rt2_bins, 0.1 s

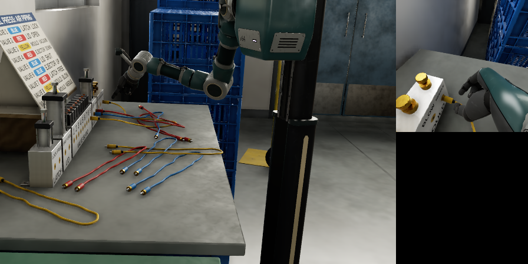R 363 -665 81, 56 -14 -82, -35 -94 -8, 9, tips 15 30 124, 15 64 125, 6 44 74, -10 40 66, -21 39 59. Base. Camera 758 1225 492, -37 -89 -28, -93 37 5

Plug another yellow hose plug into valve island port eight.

0 122 130 134 128 128 128 231 128 128 128 128 128 128 128 128 128 128 128 128 128 128 128 128 128 128
